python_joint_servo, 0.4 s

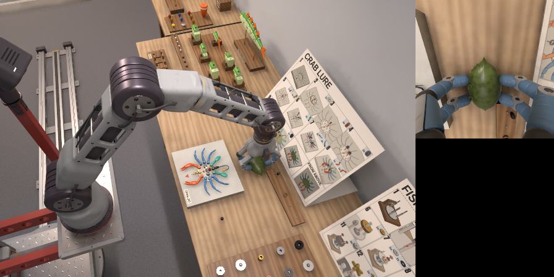R joints 4 32 93 0 55 -2, 908 -43 10, 0 0 -100, 100 -3 0, 48, tips 19 -32 134, 18 31 132, -18 32 132, -18 -32 132. Torso joints 242. Camera 577 -514 929, 18 55 -82, 95 -30 1
arm.servo_j([0.074, 0.556, 1.619, 0.002, 0.967, -0.043])
arm.gripper.move(0.048)
arm.move_thumb(0.019, -0.032, 0.134)
arm.move_index(0.018, 0.031, 0.132)
arm.move_middle(-0.018, 0.032, 0.132)
arm.move_ring(-0.018, -0.032, 0.132)
torso.move(0.242)

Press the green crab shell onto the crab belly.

arm.servo_j([0.074, 0.529, 1.592, 0.002, 1.021, -0.042])
arm.gripper.move(0.033)
arm.move_thumb(0.019, -0.028, 0.133)
arm.move_index(0.018, 0.026, 0.130)
arm.move_middle(-0.018, 0.026, 0.130)
arm.move_ring(-0.018, -0.026, 0.130)
